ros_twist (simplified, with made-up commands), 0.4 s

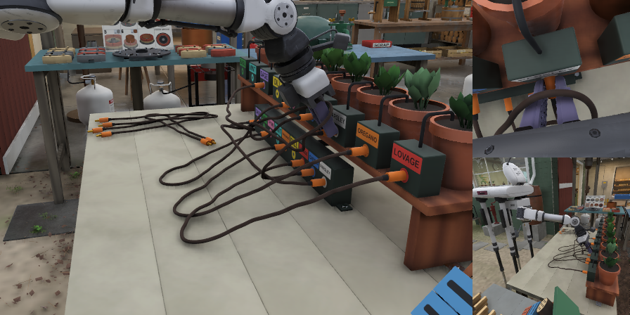R 907 -224 144, 50 -1 -86, -1 -100 1, 12. Base. Camera 545 -943 388, 24 90 -36, 97 -26 0

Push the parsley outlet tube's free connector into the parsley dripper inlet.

twist: {linear: {x: 0.000, y: 0.000, z: 0.000}, angular: {x: 0.00, y: 0.00, z: 0.00}}
gripper: {position: 0.024}
cmd_vel: {linear: {x: 0.000, y: 0.000}, angular: {z: 0.000}}
